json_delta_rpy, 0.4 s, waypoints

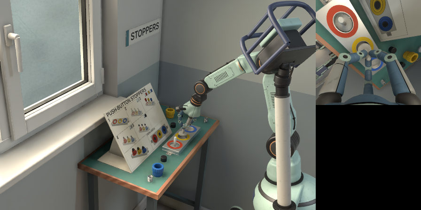R 454 -19 88, 33 0 -94, 47 -87 17, 8, tips 0 -11 146, 9 5 146, -13 7 146. Base. Camera -207 1464 997, 43 -78 -44, -86 -50 5

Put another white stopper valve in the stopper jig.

{"arm": {"position": {"x": 3.3, "y": 2.7, "z": -11.9}, "rotation": {"roll": -1.3, "pitch": 3.9, "yaw": -0.1}, "grip": 0.00, "thumb": {"thumb_x": 0.0, "thumb_y": 8.0, "thumb_z": -3.5}, "index": {"index_x": -8.9, "index_y": -4.8, "index_z": -4.9}, "middle": {"middle_x": 11.0, "middle_y": -7.7, "middle_z": -6.0}}, "base": {"forward": 0.0, "left": 0.2, "turn_left": 0.0}}
